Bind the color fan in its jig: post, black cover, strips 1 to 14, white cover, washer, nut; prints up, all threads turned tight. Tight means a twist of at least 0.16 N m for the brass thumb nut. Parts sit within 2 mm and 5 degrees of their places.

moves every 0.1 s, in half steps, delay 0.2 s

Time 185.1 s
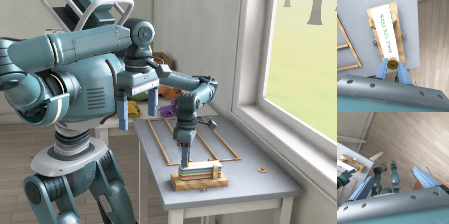C519 R479576462501600501447501415110e414536427 L514643537500600499459499409027e537594608

L501502503503606499500
L500502504501606498500
L500502504501606498500
L501502503503608499500e505482498
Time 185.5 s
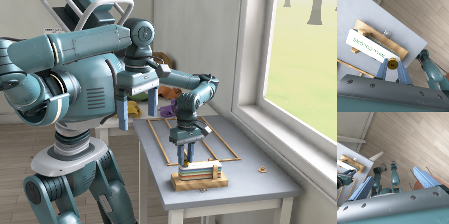C519 R479576462501600501447501415110e414536427 L514643536500600499406500465027e538592608

L503502504503608499500
L503502504503608499500
L503502504501606498500
L503502502501606498500
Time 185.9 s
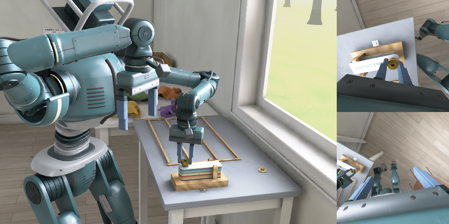C519 R479576462501600501447501415110e414536427 L514643537499600499409500541027e538589608

L503502502501608498500
L503502502502608497500
L503502502502606497500
L503502502501606498500e503484495
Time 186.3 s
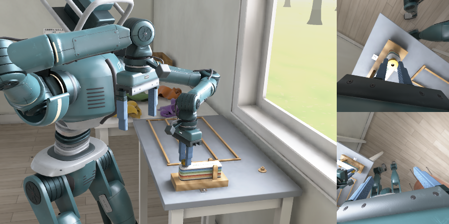C519 R479576462501600501447501415110e414536427 L514643537499600499465500594027e539587608

L503502502501606498500
L502502501501608498500
L503502499501608498500
L503502499501608498500
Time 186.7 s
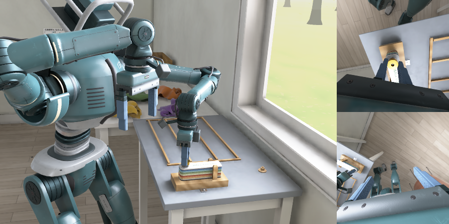C519 R479576462501600501447501415110e414536427 L514643537499600500541501591027e539584608

L503502499501606498500
L502502501499606497500
L502502501499606497500
L502502501501600498500
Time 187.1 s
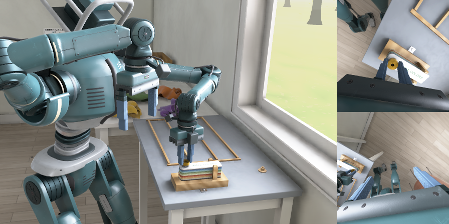C519 R479576462501600501447501415110e414536427 L514643537499600500593501536027e540583607

L503502499501564498500e503486495
L503502499501526498500
hold
hold
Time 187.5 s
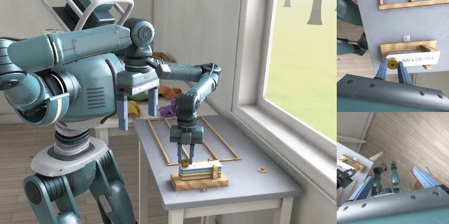C519 R479576462501600501447501415110e414536427 L514643537499600500599501488027e540581607

L502502501501498498510
L502502501501498498509
hold
hold
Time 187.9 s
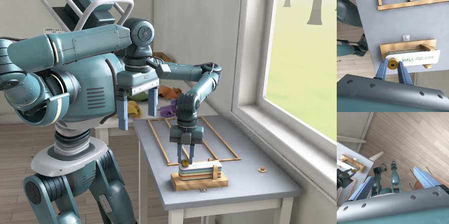C519 R479576462501600501447501415110e414536427 L514643537500600500599500488037e540581607

L498498499500492500500
L498498499500454500500
L500500500499412502500
L500500500499390502500
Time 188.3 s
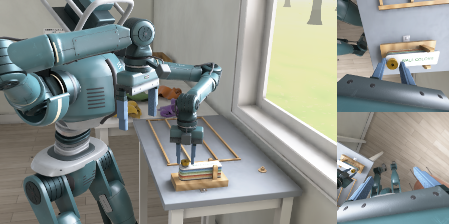C519 R479576462501600501447501415110e414536427 L514643537500600501600500502036e540581607

L502500501500386500500
L500500500500386500500
L500500500500386500500
L500500500500386500500
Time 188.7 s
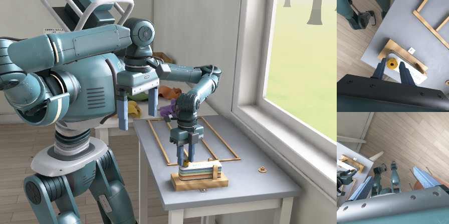C519 R479576462501600501447501415110e414536427 L514643537500600500567500574036e539584608

L500502500500386500500
L501500498500386500500e499508502
L500500500499386502500
L500500500499384502500
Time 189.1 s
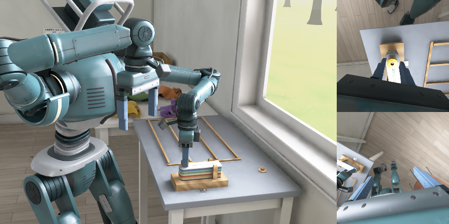C519 R479576462501600501447501415110e414536427 L514643537500600500490500600036e539586608

L500500500500384500500
L500500500500386500500e498508499
L498500499500386500500
L500500500500386500500
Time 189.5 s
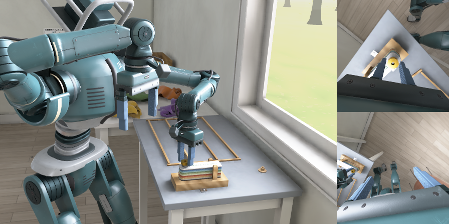C519 R479577462501600501447501415110e414536427 L514643537500600500419500559036e538589608

L500500500500386500500
L500500500500386500500
L500500500499386502500e497508501
L500500500499386502500
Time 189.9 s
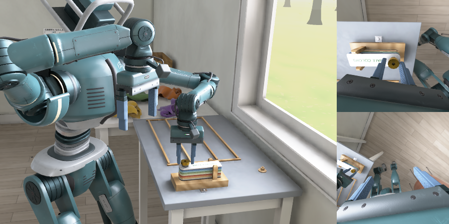C519 R479576462501600501447501415110e414536427 L514643537500600500402500480036e538592608

L500500500500386500500
L500500500500384500500
L500500500500386500500
L499502502500386500500
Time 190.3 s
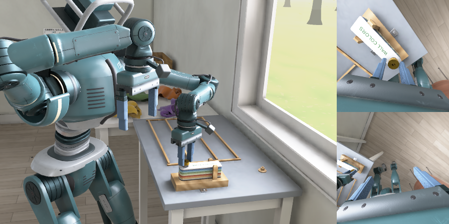C519 R479576462501600501447501415110e414536427 L514643537500600500450500414036e537594608

L500502500500386500500e497510498
L500500500499384502500
L500500500501394503500
L500500500502432501500
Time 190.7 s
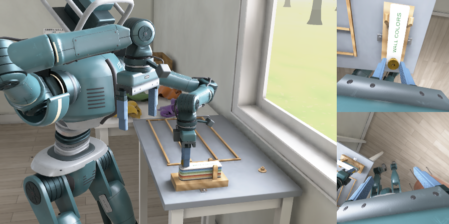C519 R479576462501600501447501415110e414536427 L514643537500600500531500405036e536597608

hold
L500500500500496500500
L500500500500500500484
hold
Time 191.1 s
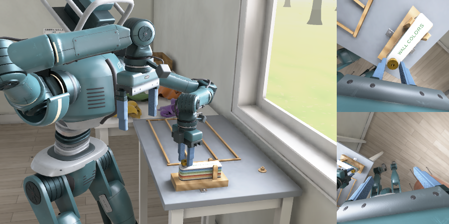C519 R479576462501600501447501415110e414536427 L514643537500600500558500418036e536598608

hold
hold
L500500500500508500500
L500500500500546500492
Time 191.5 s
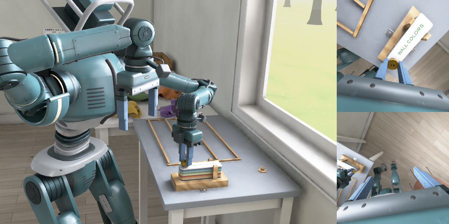C519 R479576462501600501447501415110e414536427 L514643537500600500558500418027e536598608

L500500500500588500500
L499500502500610500500
L499500502500614500500
L499500502500616500500
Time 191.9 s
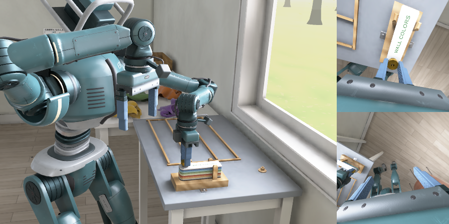C519 R479576462501600501447501415110e414536427 L515643537500600500508500400027e536596608

L499500502500614500500e506480501
L499500502501614498500
L499500502501616498500
L501500503503614499500
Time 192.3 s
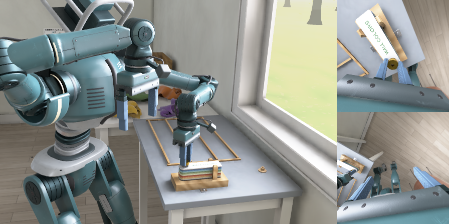C519 R479577462501600501447501415110e414536427 L514643537500600499431500427027e537593608

L501500503503614499500
L501500503501614498500
L503500504501614498500
L503500504501614498500e503484499
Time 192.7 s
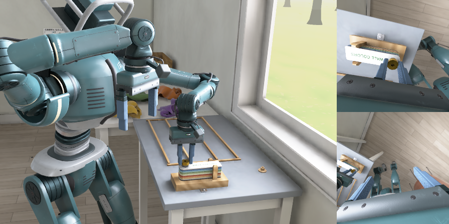C519 R479576462501600501447501415110e414536427 L514643536500600499400500502027e538591608

L503500504501616498500
L503500502501614498500
L503500502502614497500
L503500502502614497500
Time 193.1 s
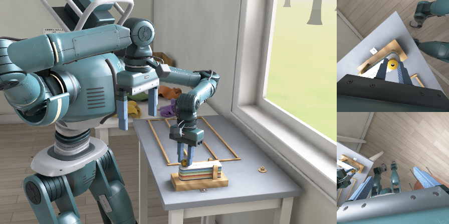C519 R479576462501600501447501415110e414536427 L514643537499600499435500576027e538588608

L503500502502616497500e505482496
L503500502501614498500
L504500500501614498500
L503500499501614498500
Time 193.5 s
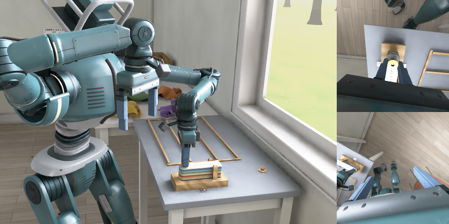C519 R479576462501600501447501415110e414536427 L514643537499600500513501599027e539585608

L503500499499614497500
L502500501499614497500
L503500499499616497500
L503500499499616497500e503482495
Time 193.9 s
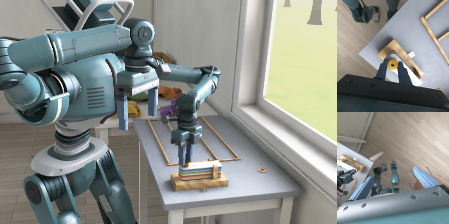C519 R479576462501600501447501415110e414536427 L514643537499600500582501557027e539583608

L503500499499606497500
L503500499499568497500
L502500501501526498500
hold
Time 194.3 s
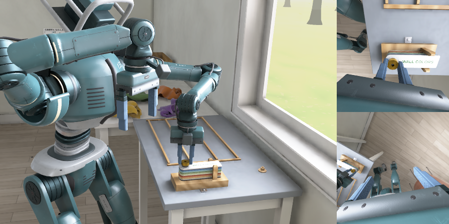C519 R479576462501600501447501415110e414536427 L514644537499600500600501490027e540581607

hold
L502500501501500498510
L502500501501500498509
hold
hold
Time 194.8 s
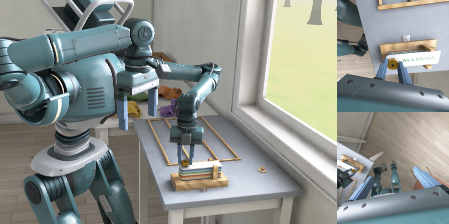C519 R479576462501600501447501415110e414536427 L514644537500600500599500488032e540581607

L498500499500476500500
L498500499500430500500
L500500500500398500500
L500500500499388502500
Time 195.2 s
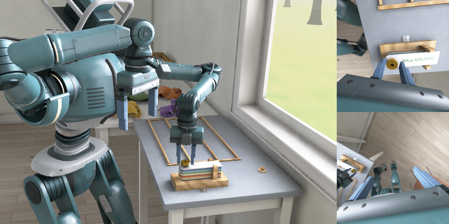C519 R479576462501600501447501415110e414536427 L514644537500600501600500502036e540582607

L500500500499386502500
L500502500500386500500
L500500500500386500500
L500500500500384500500e499506502
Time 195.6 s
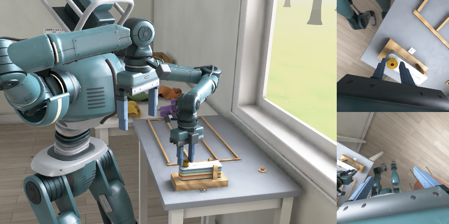C519 R479576462501600501447501415110e414536427 L514644537500600500567500574036e539584608

L500500500500384500500
L500500500500386500500
L500500500499386502500
L500500500499386502500
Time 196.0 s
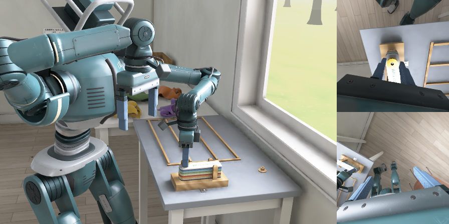C519 R479576462501600501447501415110e414536427 L514644537500600500489500599036e539586608

L500500500500386500500
L500500500500386500500e498506499
L498500499500386500500
L500500500500386500500
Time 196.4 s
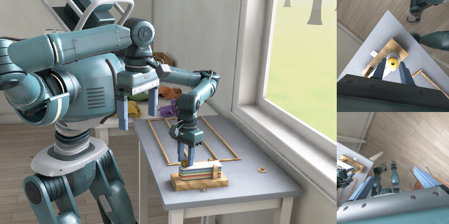C519 R479576462501600501447501415110e414536427 L514644537500600500419500559036e538589608

L500500500500386500500
L500500500500386500500
L500500500499386502500
L500500500499386502500e497508501
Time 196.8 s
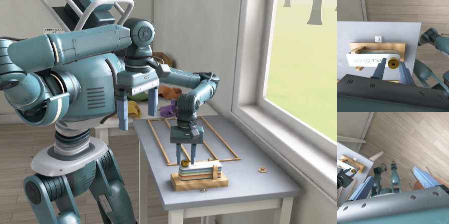C519 R479576462501600501447501415110e414536427 L514644537500600500402500480036e538592608

L500500500500386500500
L500500500500386500500
L500502500500384500500
L500500500500384500500
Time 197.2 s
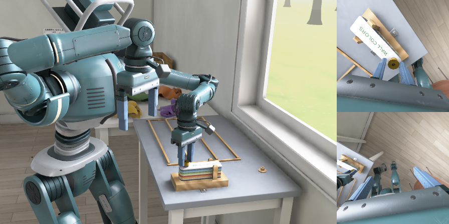C519 R479576462501600501447501415110e414536427 L514643537500600500449500414036e537594608

L500500500500386500500
L500500500499386502500e496510500
L500500500501412503500
L500500500500456500500
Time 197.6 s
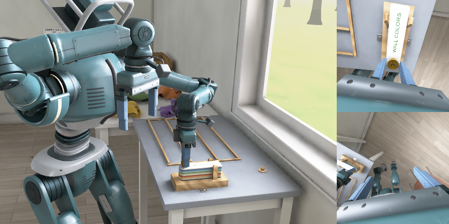C519 R479576462501600501447501415110e414536427 L514644537501600500531500405036e536598608

L500500500500488500500
hold
L500500500500500500484
hold
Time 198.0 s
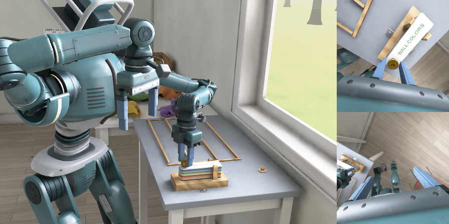C519 R479576462501600501447501415110e414536427 L514644537500600500558500418036e536598608

hold
hold
hold
L500500500500500500492
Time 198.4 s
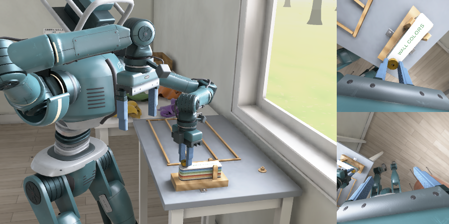C519 R479576462501600501447501415110e414536427 L514644537500600500558500418027e536598608

L500500500500526500500
L500500500500570500500
L500500500500602500500
L500500500500612500500
L499500502500614500500
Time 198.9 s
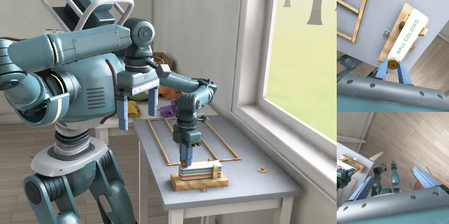C519 R479576462501600501447501415110e414536427 L514644537500600500528500404027e536597608

L499500502501614498500
L499500502501616498500
L499502502503614499500e507480499
L501502503503614499500
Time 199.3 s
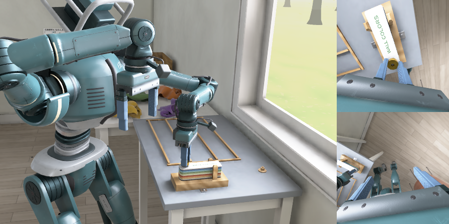C519 R479576462501600501447501415110e414536427 L514644537501600499448500415027e537594608

L501500503503614499500
L501502503501614498500
L503502504501616498500
L503502504501616498500
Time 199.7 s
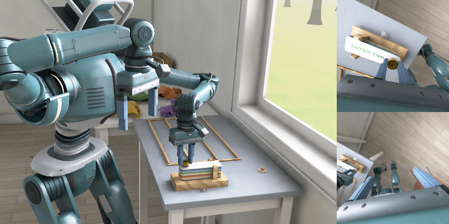C519 R479576462501600501447501415110e414536427 L514644536500600499402500481027e538591608

L503502504503614499500
L503502502501614498500
L503502502501614498500
L503502502502614497500e505484496
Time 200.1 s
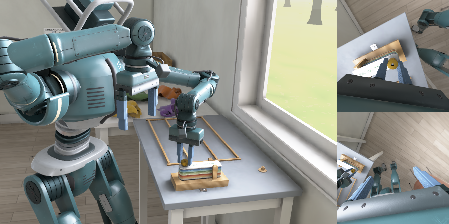C519 R479576462501600501447501415110e414536427 L514644537499600499421500561027e538588608

L503502502502614497500
L503502502501614498500
L503502502501614498500
L503502502501614498500
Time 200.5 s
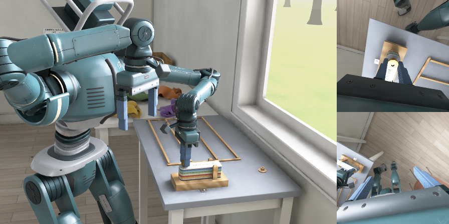C519 R479576462501600501447501415110e414536427 L514644537499600500492500600027e539586608

L503502499501614498500
L503502499501614498500
L503502499499614497500e503484495
L502502501499614497500
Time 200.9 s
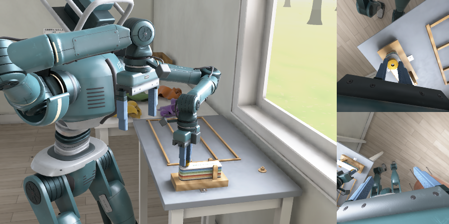C519 R479576462501600501447501415110e414536427 L514644537499600500569501573027e539584607

L502502501499614497500
L503500499501590498500
L503500499501546498500
hold
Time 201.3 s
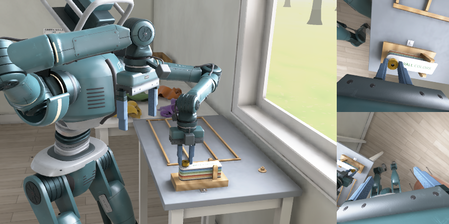C519 R479576462501600501447501415110e414536427 L514644537500600500600500500027e540581607

hold
L502500501500500500510
L502500501500500500509
hold
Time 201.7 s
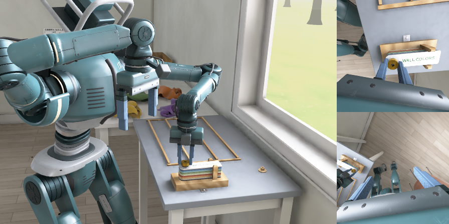C519 R479576462501600501447501415110e414536427 L514644537500600500599500489027e540581607

hold
L498500499501492498500
L498500499500454500500
L500500500500412500500
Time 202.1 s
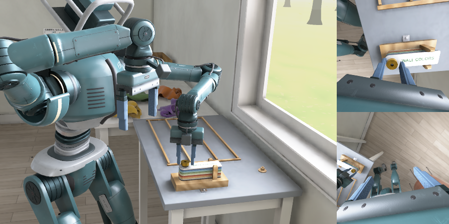C519 R479576462501600501447501415110e414536427 L514644537500600500599500489036e540581607

L500500500500390500500
L500502500500386500500e499506502
L500502500499386502500
L500500500499386502500
